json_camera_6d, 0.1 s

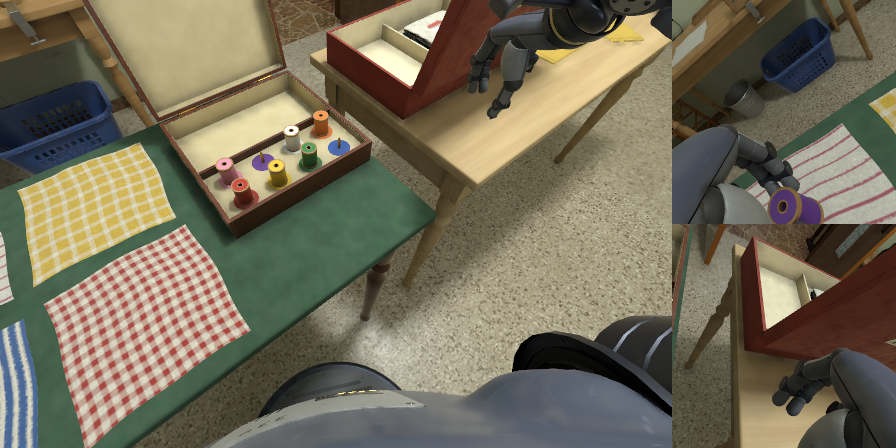R 226 -192 463, 0 53 85, -12 -84 53, 44, tips 15 17 124, 24 76 125, 6 76 125, -10 40 66, -22 39 60. L -663 17 420, -1 53 85, 65 65 -40, 23, tips 15 -27 124, 23 -65 125, 6 -66 125, -10 -43 56, -22 -42 51. Base. Head -12 58. Camera 1304, 0 -53 -85
{"right": {"position": [0.226, -0.192, 0.463], "rotation": [-0.993, 0.104, -0.063, -0.122, -0.840, 0.529], "gripper": 0.044, "thumb": [0.015, 0.017, 0.124], "index": [0.024, 0.076, 0.125], "middle": [0.006, 0.076, 0.125], "ring": [-0.010, 0.040, 0.066], "little": [-0.022, 0.039, 0.060]}, "left": {"position": [-0.663, 0.017, 0.420], "rotation": [0.758, -0.550, 0.351, 0.652, 0.646, -0.396], "gripper": 0.023, "thumb": [0.015, -0.027, 0.124], "index": [0.023, -0.065, 0.125], "middle": [0.006, -0.066, 0.125], "ring": [-0.010, -0.043, 0.056], "little": [-0.022, -0.042, 0.051]}, "base": [0.000, 0.000, 0.000], "head": [-0.209, 1.012]}

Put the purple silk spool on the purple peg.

{"right": {"position": [0.226, -0.192, 0.463], "rotation": [-0.993, 0.104, -0.064, -0.122, -0.840, 0.529], "gripper": 0.044, "thumb": [0.015, 0.018, 0.124], "index": [0.024, 0.075, 0.125], "middle": [0.006, 0.076, 0.125], "ring": [-0.010, 0.040, 0.066], "little": [-0.021, 0.039, 0.059]}, "left": {"position": [-0.615, -0.002, 0.431], "rotation": [0.812, -0.495, 0.308, 0.584, 0.689, -0.430], "gripper": 0.009, "thumb": [0.015, -0.041, 0.121], "index": [0.023, -0.058, 0.123], "middle": [0.006, -0.060, 0.123], "ring": [-0.010, -0.043, 0.056], "little": [-0.021, -0.042, 0.051]}, "base": [0.000, 0.000, 0.000], "head": [-0.207, 1.011]}
